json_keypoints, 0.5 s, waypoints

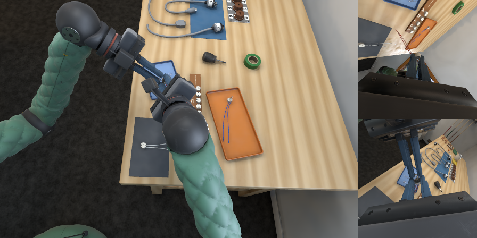R 764 170 166, 41 78 -48, 74 3 67, 16. L 754 192 177, 48 -69 -54, 74 -1 67, 7. Camera 546 -77 643, 33 27 -90, 75 -65 9
{"right": {"points": [715.1, 77.1, 223.2, 750.8, 169.9, 153.7, 777.2, 170.9, 177.8]}, "left": {"points": [696.7, 275.6, 241.7, 764.2, 192.3, 186.2, 743.9, 192.5, 167.9]}}

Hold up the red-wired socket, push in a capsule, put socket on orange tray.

{"right": {"points": [713.1, 77.3, 225.1, 754.1, 171.1, 161.7, 768.8, 171.7, 175.2]}, "left": {"points": [692.9, 275.7, 245.9, 758.1, 192.9, 187.5, 742.9, 193.1, 173.9]}}
